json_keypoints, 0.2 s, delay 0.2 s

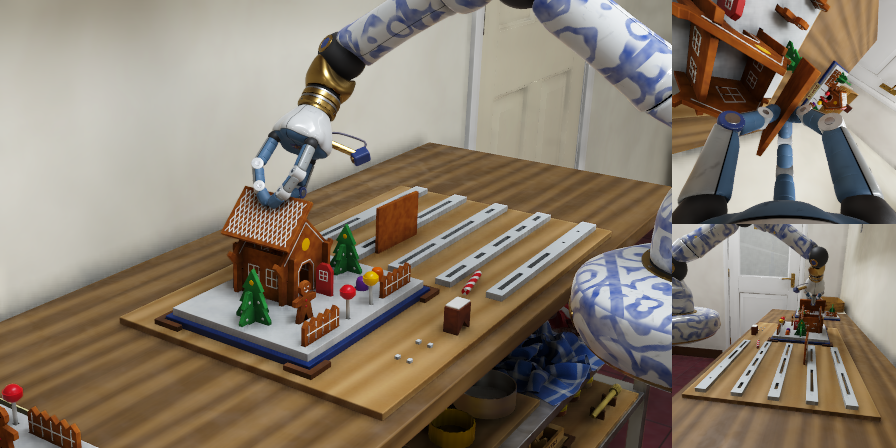R 656 5 954, 27 63 -73, 29 66 69, 3, tips 0 -13 146, 7 5 145, -6 5 145. Camera 314 1274 1397, 18 -92 -34, -98 -20 1
{"arm": {"points": [623.3, -70.7, 1041.5, 652.2, -2.4, 946.4, 659.1, 13.1, 962.6], "thumb": [0.0, -12.7, 145.8], "index": [7.0, 4.9, 144.7], "middle": [-6.2, 5.0, 144.6]}}

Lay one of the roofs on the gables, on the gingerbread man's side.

{"arm": {"points": [620.1, -72.7, 1027.1, 650.3, -2.3, 934.3, 656.1, 10.8, 948.2], "thumb": [0.0, -1.5, 139.8], "index": [-5.2, -3.0, 136.6], "middle": [5.9, -3.1, 136.6]}}
